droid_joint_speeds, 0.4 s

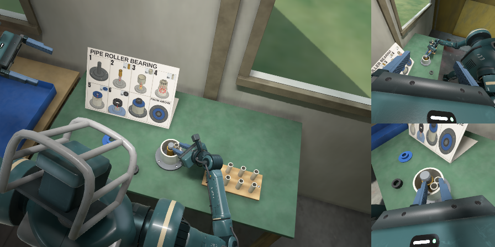R joints 11 36 -16 109 -108 60 -39, 475 -148 106, 42 71 -56, 86 -50 0, 28. L joints 81 67 -26 95 -41 92 -31, 370 264 563, 15 -91 -40, -99 -13 -8, 110. Torso joints 474. Base. Camera -162 -266 1262, 55 9 -83, 26 -96 7

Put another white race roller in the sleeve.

[-0.02, 0.06, 0.06, 0.06, 0.06, 0.03, 0.03, 0.68, 0.00, 0.00, 0.00, 0.00, 0.00, 0.00, 0.00, 0.00, 0.000, 0.000, 0.000, 0.000]
